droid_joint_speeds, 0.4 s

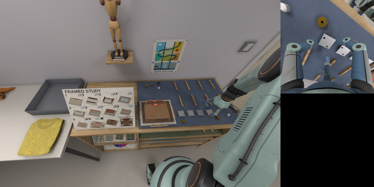R joints 42 42 100 6 35 -136, 371 -348 59, 0 1 -100, 2 100 1, 60, tips 0 -38 147, 33 19 147, -33 19 146. Torso joints 312. Base. Camera 44 205 737, 60 -4 -80, -7 -100 0

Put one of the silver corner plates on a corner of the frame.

[-0.01, 0.15, -0.03, 0.02, -0.12, -0.01, 0.58, 0.000, 0.000, 0.000, 0.000, 0.000, 0.000, 0.000, 0.000, 0.000, 0.000, 0.000, 0.000, 0.000]
